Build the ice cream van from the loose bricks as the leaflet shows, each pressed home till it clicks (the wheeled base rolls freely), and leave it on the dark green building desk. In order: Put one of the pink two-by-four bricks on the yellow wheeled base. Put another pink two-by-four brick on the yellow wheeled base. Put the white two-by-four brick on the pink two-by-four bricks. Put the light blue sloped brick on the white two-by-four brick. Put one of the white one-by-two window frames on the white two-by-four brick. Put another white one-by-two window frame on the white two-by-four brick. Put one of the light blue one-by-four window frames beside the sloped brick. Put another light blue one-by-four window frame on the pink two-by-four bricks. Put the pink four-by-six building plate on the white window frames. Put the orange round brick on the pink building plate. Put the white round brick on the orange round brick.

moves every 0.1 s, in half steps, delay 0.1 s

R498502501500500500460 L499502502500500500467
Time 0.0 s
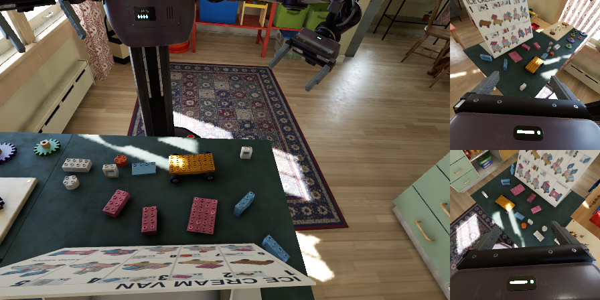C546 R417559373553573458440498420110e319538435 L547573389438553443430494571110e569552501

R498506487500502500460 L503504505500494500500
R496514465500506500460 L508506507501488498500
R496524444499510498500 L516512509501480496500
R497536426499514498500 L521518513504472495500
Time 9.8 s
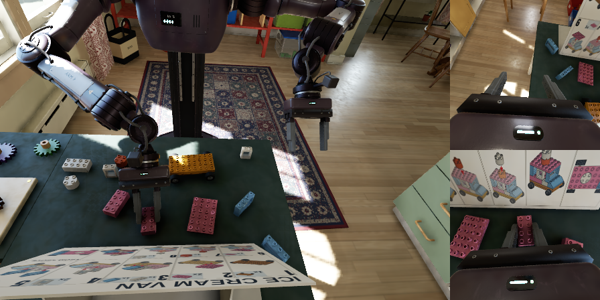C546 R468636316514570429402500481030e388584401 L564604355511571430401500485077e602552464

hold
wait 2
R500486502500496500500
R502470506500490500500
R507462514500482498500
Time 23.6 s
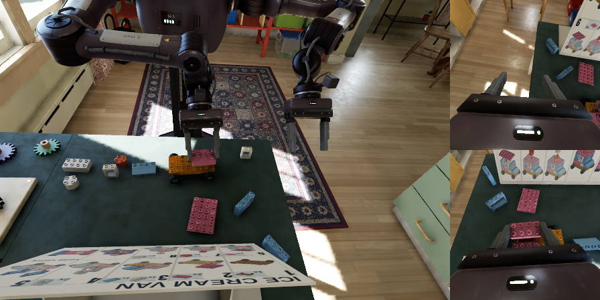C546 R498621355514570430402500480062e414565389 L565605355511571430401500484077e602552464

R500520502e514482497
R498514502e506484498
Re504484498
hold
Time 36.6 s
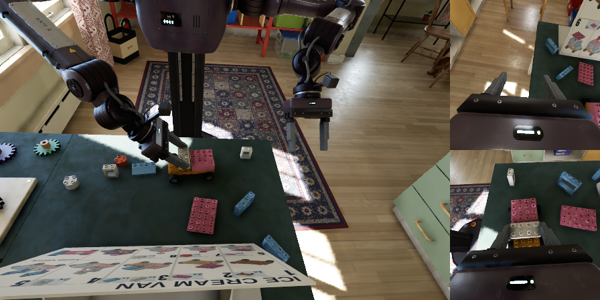C546 R485625360567573513519500402062e382544395 L564605355511571430401500485077e602552464

hold
hold
R496500502
hold
R498500500
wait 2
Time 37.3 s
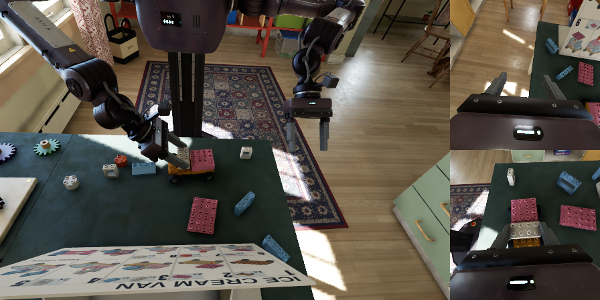C546 R485625360567573513519500402062e382543395 L564604355511571430401500485077e602552464

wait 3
R500504504
R502506504
R502508504498500502500
R500508502
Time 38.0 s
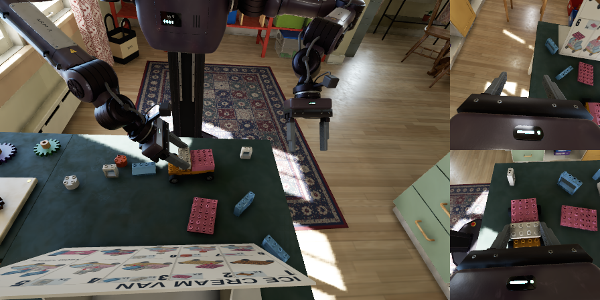C546 R486626360567573513519500402062e382544395 L564604355511571430401500485077e602552464

R500506502
R500504502
R500504502
hold
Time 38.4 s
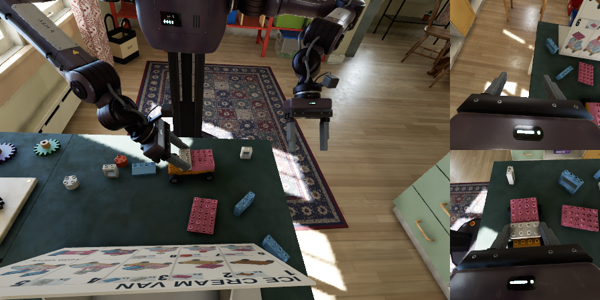C546 R486627360566574512519500402062e383544394 L564605355511571430401500485077e602552464

R498504502
hold
R498506500
R498508500
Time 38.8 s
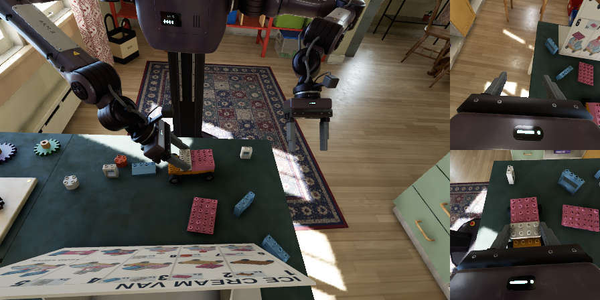C546 R486627360566574512519500402062e383544394 L564604355511571430401500485077e602552464

R498510502
R496518502500500502500
R496524502
R496530502500500504500
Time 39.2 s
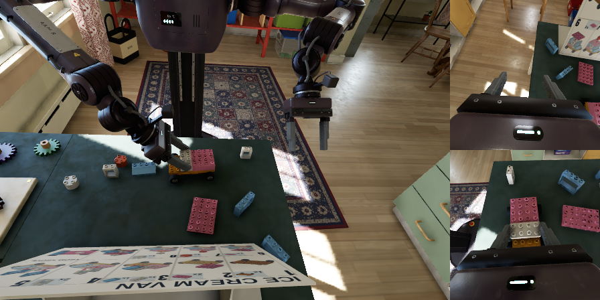C546 R487627360567573512519499402062e384545394 L564604355511571430401500485077e602552464

R494536500500500506500
R494540500501500508500
hold
hold
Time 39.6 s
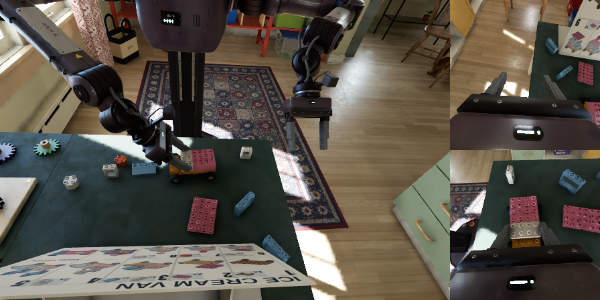C546 R487628360567573512519499402062e385545394 L564604355511571430401500485077e602553464

R490524501500500506500
R490514501500500504500
R494508502500500502500
R496504502
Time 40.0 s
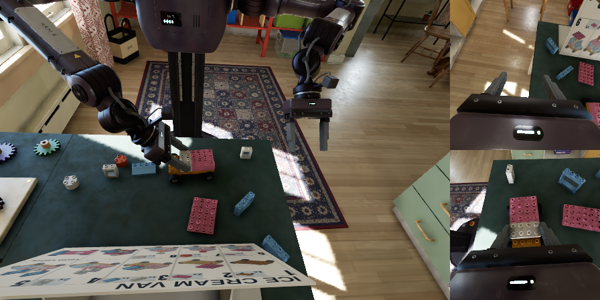C546 R486628360567573512519499402062e384545394 L564605354511571430401500485077e601553464

hold
hold
hold
R498504502500502502510
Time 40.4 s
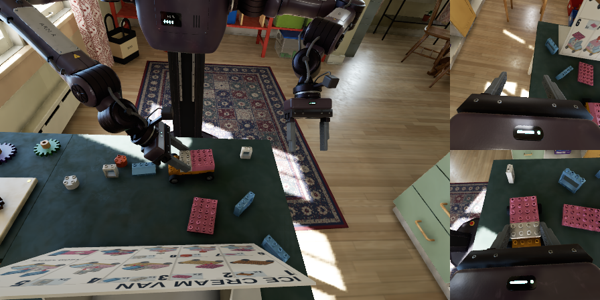C546 R486628360567573513519499402062e384545394 L564604355511571430401500485077e602553464

R498504502500502502508
hold
hold
R498502502500500500500
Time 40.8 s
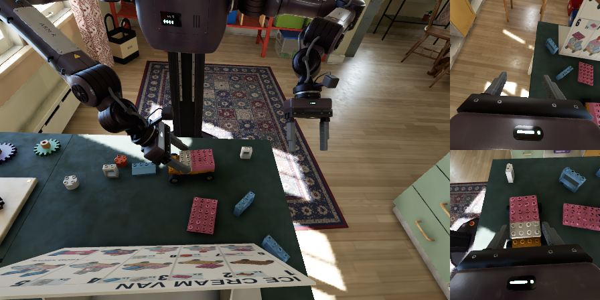C546 R486629360566574512518500402072e384545394 L564604354511571430401500485077e602553464

hold
hold
hold
hold
R492478501 L479498487502500500500
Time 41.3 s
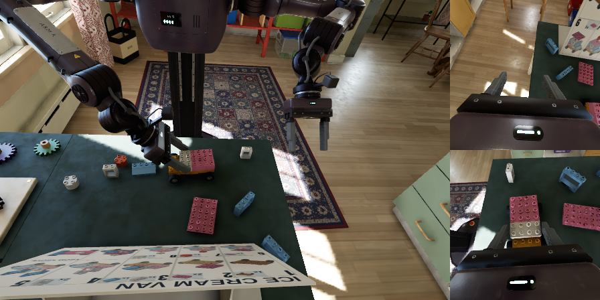C546 R486629360566574512518500402070e383545394 L564604355511571430401500485077e602552464

R484452499500502500500 L454494473
R466434496500510498500 L428494469504498500500
R448426498500520498500 L408498474506498502500
R432428497500524498500e431464551 L394500481506498502500e452522383
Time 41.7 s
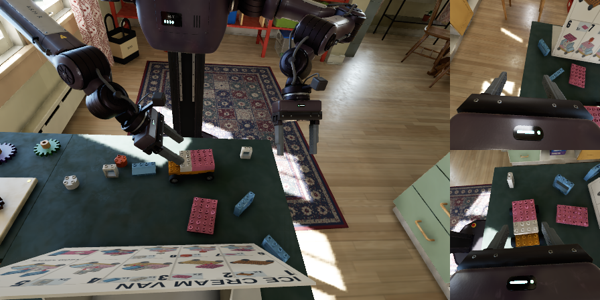C546 R481617360567573508513500401070e378541397 L553604349511573432401500484077e599557452

R422434497500524498500e430470559 L393504489506498500500e444498384
R414440498500524498500e430480567 L393508495506498500500e438474390
R410446498502526498500 L394510499508498499500e435458396
R408450498502526498500 L394512503508498501500e423438407
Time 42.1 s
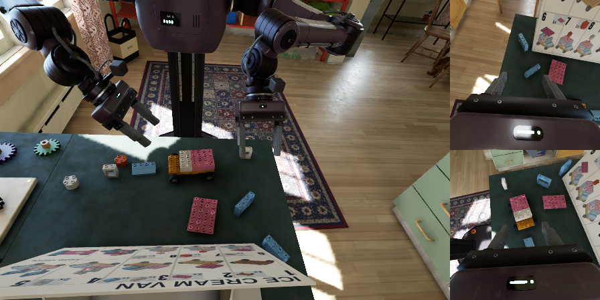C546 R463602358569572495493499400070e361535411 L529604346511576436402500483077e588558428

R406454496500524498500 L394514505506498502500e418432415
R406456496500524498500 L396514509506498502500e409434426
R406458496500524500500 L397516511508500501500e404436438
R410464498500524500500 L397518513506500502500e394436449
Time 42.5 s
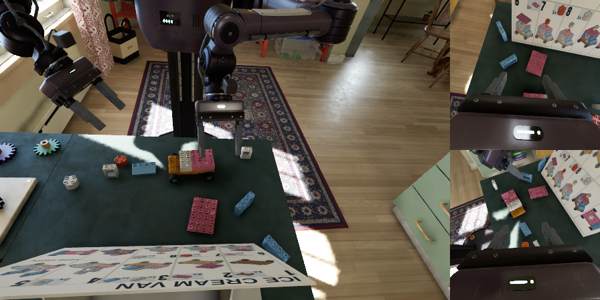C546 R442592357568571481473500404070e348537429 L505607347511580440402500481077e570545409

R418470498500522500500 L397520515506498502500e389438460
R434480499500516500500 L399522519506498502500e386442472
R452488499500512500500 L399524521506500504500e385448484
R468494500500508500500 L401528523508500503500e383456494
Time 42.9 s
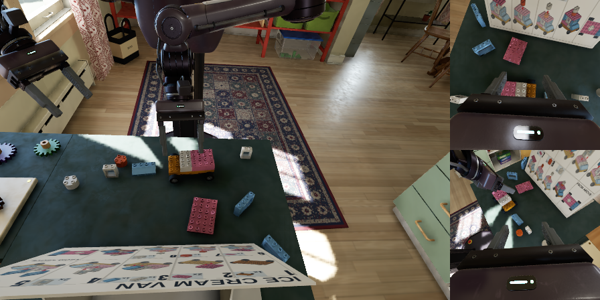C546 R424586357565571471459500409070e342542442 L482612350512582444402500480077e545532399

R482498499500504500500 L404530527508498501500e382462504
R492500501500502500500 L412534530506498502500e391472512
R496502502 L424536531504500502500e412496510
L446534530504500502500e444512506
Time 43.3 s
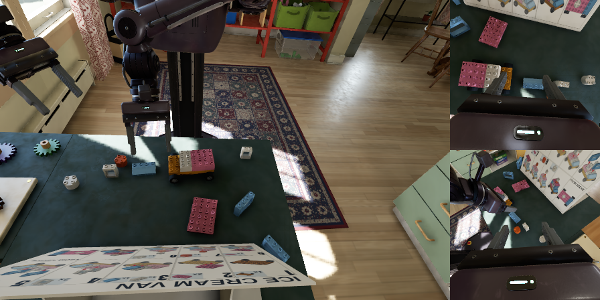C546 R420585356564570469456500410070e341543445 L461619356512585449402501479077e519525400

L468532526504500502500
L485524519
L495516514
R502500502 L499510510
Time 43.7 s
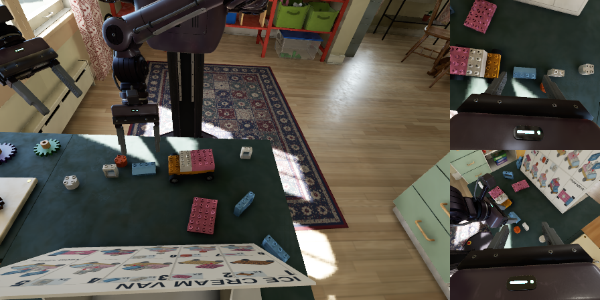C546 R420585356564571469456500410070e341544446 L455624360511586451402500479077e510528400

hold
hold
L502502502
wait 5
R504502504
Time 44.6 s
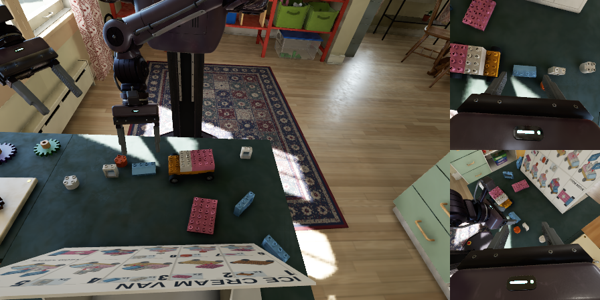C546 R420585356564570469456500410070e341544445 L454625361511586451402500479077e510529400

hold
R504500502
hold
hold
L504516496
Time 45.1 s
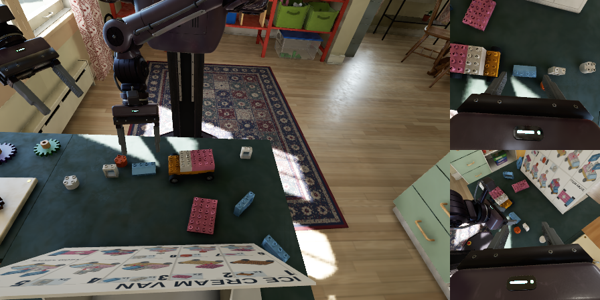C546 R421585356564570469456500410070e342544445 L454625361511586451402500479077e510529400

L505532490
L505540486
L505542484
L505534488500500502500
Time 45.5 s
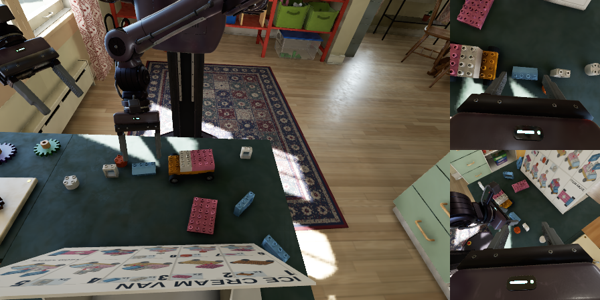C546 R421585356564571469456500410070e342544445 L455631359511586451402500479077e509532399

L503524492500500502460e504516496
L504512496500500500460e504514496
L502506500500500500460e500506498
Le498498500
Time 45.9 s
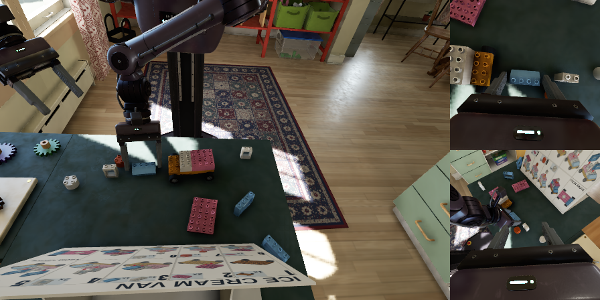C546 R421585356564570469456500410070e342543445 L456636356511587451402500479077e509537398

L502502502500500500460
L502502502500500500490
L502502502500500500490
L502502502500500500490
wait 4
L500488502500504500500
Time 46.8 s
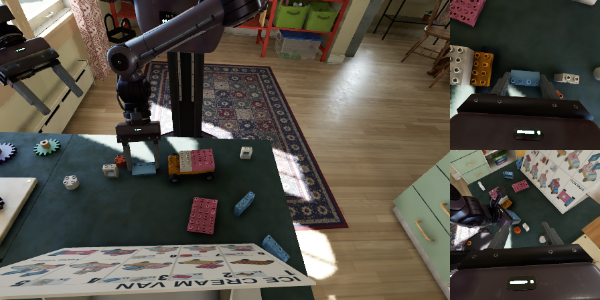C546 R421585356564570469456500410070e342543445 L456637356511587451402500479062e509537398

L500474502500510500500
L502470502500520500500
L502474502500530500500
L506478500500536500500
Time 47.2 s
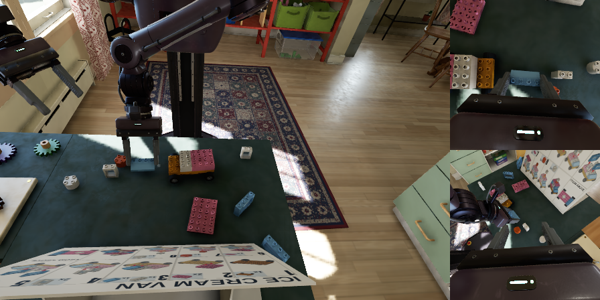C546 R421585356564570469456500410070e342543445 L456631356505587450400500490062e513533398

L508480499500536502500
L510480501500536502500
L512482501500536500500
L514484501500536500500e549468511
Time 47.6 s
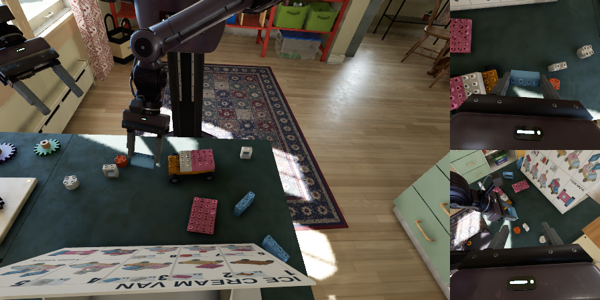C546 R421585356564570469456500410070e342543445 L457627356491587451402500518062e524527398

L514484503500536500500
L516486503500536500500
L518488503500536502500
L520490503500536502500
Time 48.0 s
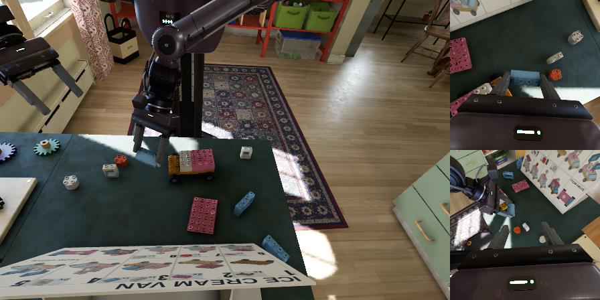C546 R421585356564570469456500410070e341543445 L460623356478587455411500545062e535522401

L520492503500536500500
L520492505500536500500
L520492505500536500500
L522494504500536500500e545504513
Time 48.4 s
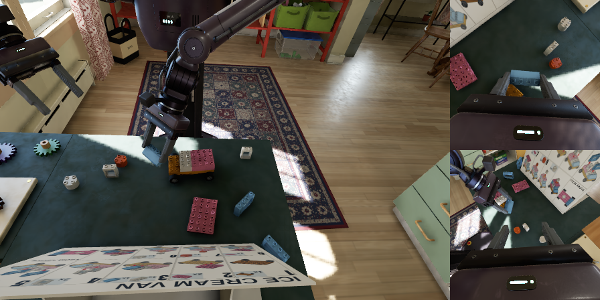C546 R421585356564570469456500410070e341544445 L464621357466587463426500568062e546520404

L522496502500536500500e547510513
L524496502500536500500
L524498504500536500500
L522500504500536500500e531510510
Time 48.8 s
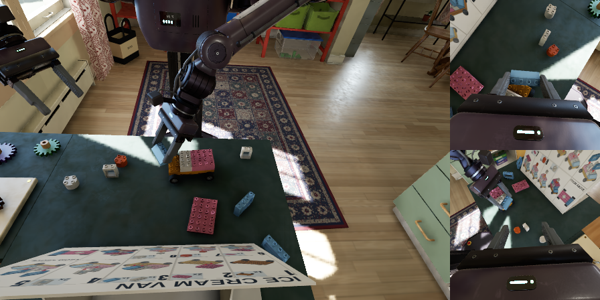C546 R421585356564571469456500410070e341544445 L469620357458587474448500585062e555522406

L522502504500536500500e526514506
L522506504500534500500e516508505
L518510505500530500500e510510501
L510518505502522500500e506516498
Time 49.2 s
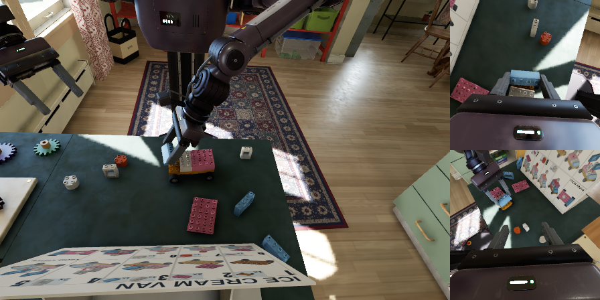C546 R421585356564570469456500410070e341543445 L474620358452587486473500596062e560524408

L506522504500512500500e502514496
L502522502e502512496
L502516500
L502512502500500500500
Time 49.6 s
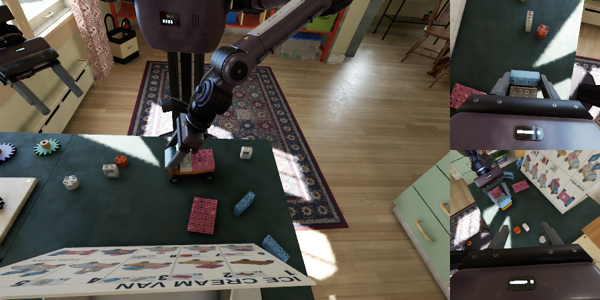C546 R421585356564570469456500410070e341544446 L475624358451587490481500598062e561528407

hold
hold
L502502502
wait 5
L504504504
L508506503500502500500
